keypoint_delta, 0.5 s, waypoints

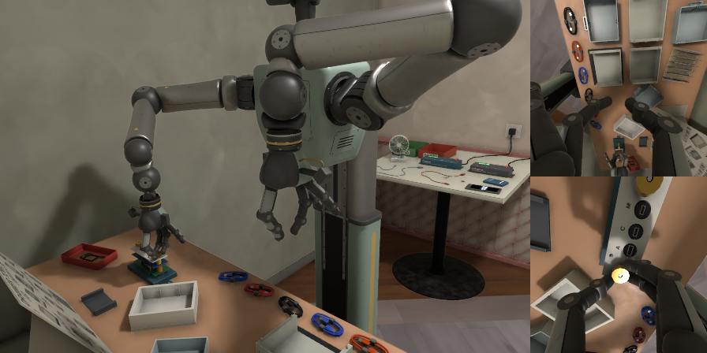R -349 551 1028, 0 100 0, 44 -1 90, 17, tips 0 -16 143, 23 15 144, 0 20 146, -23 89 140. L 23 300 625, -1 100 -1, -79 -1 -61, 18, tips 0 18 145, 23 -103 129, 0 -17 147, -23 -103 129. Base. Camera 645, -2 30 95, 100 5 0

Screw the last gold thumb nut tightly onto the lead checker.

R493501495496499536504500468t500505498i500498500m500487496r500499500 L500500500496501496503501502t500500500i500500500m500499500r500500500 B500500500
